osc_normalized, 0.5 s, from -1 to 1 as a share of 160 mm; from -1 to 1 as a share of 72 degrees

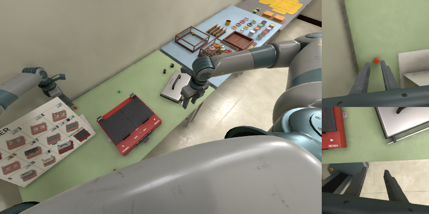R 400 -281 184, 0 1 -100, 24 -97 -1, 49. L 717 418 70, 0 0 -100, -91 -42 0, 31. Base. Camera 119 -21 779, 46 -16 -87, -32 -95 0

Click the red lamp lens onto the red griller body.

[0.028, -0.108, 0.029, -0.001, 0.001, -0.006, 0.23, 0.001, 0.000, -0.056, 0.000, 0.000, 0.000, 0.52, 0.000, 0.000, 0.000]
